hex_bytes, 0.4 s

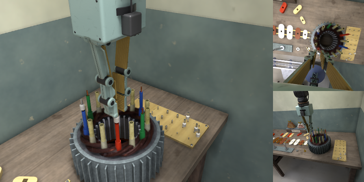R -50 299 437, 0 100 0, 61 0 79, 18. Camera 565, -1 52 85, 100 1 0

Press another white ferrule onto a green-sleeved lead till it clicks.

7D0A656BF800800800E5C
